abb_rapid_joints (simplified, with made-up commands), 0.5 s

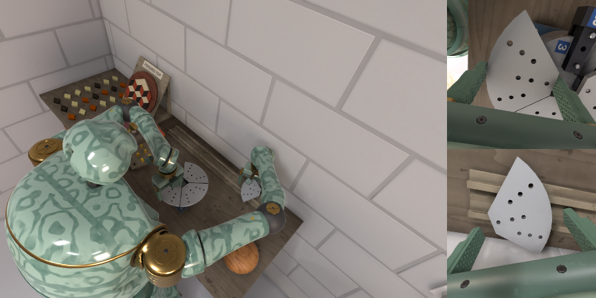R joints 97 33 -98 71 119 -95 50, 606 -235 53, 0 0 -100, -29 96 0, 106. L joints 98 12 -89 122 124 -112 50, 325 -5 119, 0 0 -100, 99 -13 0, 87. Torso joints 259. Base. Camera -29 -420 992, 58 33 -75, 59 -80 10
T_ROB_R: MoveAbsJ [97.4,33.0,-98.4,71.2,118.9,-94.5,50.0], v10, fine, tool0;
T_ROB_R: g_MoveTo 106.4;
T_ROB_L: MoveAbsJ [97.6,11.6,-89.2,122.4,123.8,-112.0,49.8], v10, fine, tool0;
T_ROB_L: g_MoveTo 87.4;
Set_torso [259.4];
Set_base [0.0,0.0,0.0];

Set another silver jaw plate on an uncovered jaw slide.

T_ROB_R: MoveAbsJ [96.5,32.9,-98.3,70.8,118.0,-93.7,49.5], v10, fine, tool0;
T_ROB_L: MoveAbsJ [97.3,11.5,-89.4,122.4,123.3,-111.9,49.8], v10, fine, tool0;
T_ROB_L: g_MoveTo 99.4;
